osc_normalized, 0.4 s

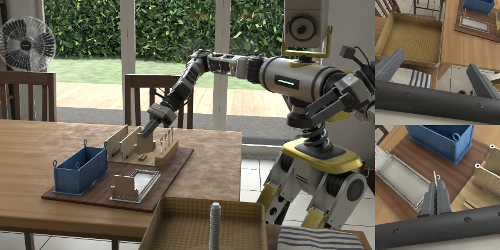R 480 -312 145, 74 6 -67, 9 -100 1, 2. L 339 357 368, 63 -48 -62, -63 -77 -4, 110. Base. Camera 1099 1088 635, -47 -83 -29, -87 49 1

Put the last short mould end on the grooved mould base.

[0.051, 0.186, -0.003, 0.001, -0.013, -0.444, 1.00, 0.000, 0.000, 0.000, 0.000, 0.000, 0.000, -1.00, 0.000, 0.000, 0.000]
